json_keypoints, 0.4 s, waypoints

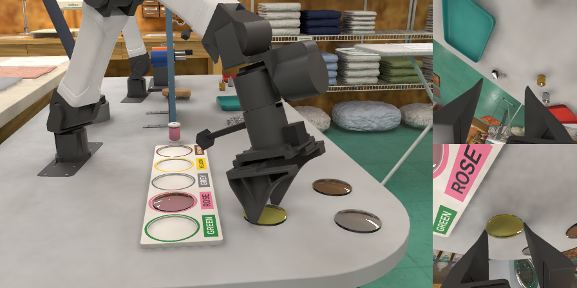R 435 -539 14, 28 -18 -94, 54 84 0, 64. L 343 305 127, 44 -5 -90, -49 83 -29, 75. Camera 392 -1111 303, -4 95 -32, 100 4 -1
{"right": {"points": [401.1, -517.1, 127.1, 412.0, -574.4, 14.2, 457.2, -503.7, 13.8]}, "left": {"points": [290.0, 311.5, 235.1, 319.5, 344.3, 113.8, 365.7, 265.9, 141.0]}}

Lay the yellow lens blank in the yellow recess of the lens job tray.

{"right": {"points": [358.0, -472.7, 164.5, 375.6, -527.5, 51.7, 412.2, -455.4, 51.4]}, "left": {"points": [290.0, 311.5, 235.1, 319.4, 344.4, 113.8, 365.6, 266.0, 141.0]}}
